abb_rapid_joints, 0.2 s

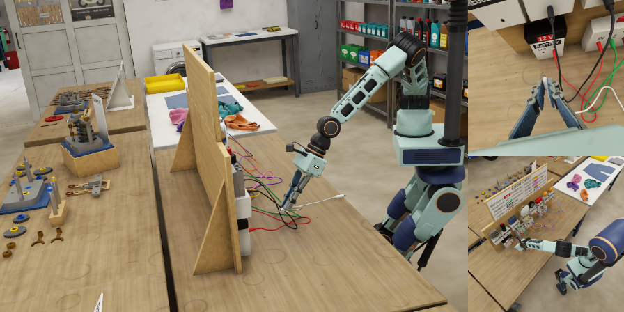R joints -81 48 -40 98 52 16 -17, 481 490 139, 49 28 -83, 49 -87 -1, 10. Torso joints 359. Base. Camera 299 1942 855, 22 -91 -34, -98 -20 -10
MoveAbsJ [-81.3,47.6,-40.4,97.9,52.3,15.9,-17.4], vmax, fine, tool0;
g_MoveTo 10.4;
Set_torso [358.7];
Set_base [0.0,0.0,0.0];

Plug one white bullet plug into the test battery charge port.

MoveAbsJ [-83.8,59.5,-47.3,87.1,52.7,21.1,-4.5], vmax, fine, tool0;
g_MoveTo 0.0;
Set_base [0.1,0.1,0.0];
